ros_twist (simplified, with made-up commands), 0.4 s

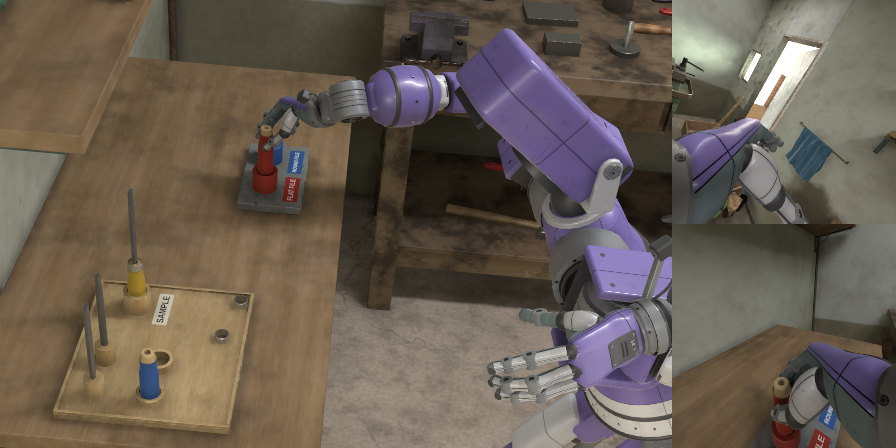R 560 -498 138, 59 12 -80, 26 -97 4, 20, tips 16 29 124, 24 63 125, 6 65 125, -10 43 56. L 249 380 456, 84 -38 -38, -44 -89 -7, 96, tips 15 12 123, 21 -106 124, 4 -106 125, -13 -107 122. Base. Camera 523 1239 1291, -5 -79 -61, -100 2 6

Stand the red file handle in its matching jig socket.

right_twist: {linear: {x: 0.001, y: 0.000, z: -0.078}, angular: {x: 0.00, y: 0.00, z: 0.00}}
right_gripper: {position: 0.005}
right_thumb: {thumb_x: 0.000, thumb_y: 0.000, thumb_z: 0.000}
right_index: {index_x: 0.000, index_y: 0.000, index_z: 0.000}
right_middle: {middle_x: 0.000, middle_y: 0.000, middle_z: 0.000}
right_ring: {ring_x: 0.000, ring_y: 0.000, ring_z: 0.000}
left_twist: {linear: {x: 0.000, y: 0.000, z: 0.000}, angular: {x: 0.00, y: 0.00, z: 0.00}}
left_gripper: {position: 0.096}
left_thumb: {thumb_x: 0.000, thumb_y: 0.000, thumb_z: 0.000}
left_index: {index_x: 0.000, index_y: 0.000, index_z: 0.000}
left_middle: {middle_x: 0.000, middle_y: 0.000, middle_z: 0.000}
left_ring: {ring_x: 0.000, ring_y: 0.000, ring_z: 0.000}
cmd_vel: {linear: {x: 0.000, y: 0.000}, angular: {z: 0.000}}
